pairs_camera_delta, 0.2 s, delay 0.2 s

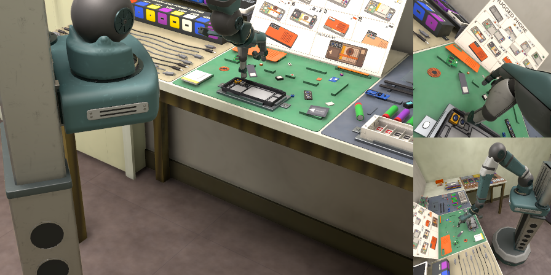R 127 -193 1716, 10 75 66, 62 -57 54, 50, tips 16 2 124, 15 92 125, 7 43 74. Base. Camera 767, 0 -86 -51

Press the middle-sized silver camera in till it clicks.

position x=-1 y=+10 z=+7 grip=+1 thumb thumb_x=-1 thumb_y=-1 thumb_z=+0 index index_x=+0 index_y=+0 index_z=+0 middle middle_x=+0 middle_y=+0 middle_z=-1 | base forward=+0 left=+0 turn_left=+0.0
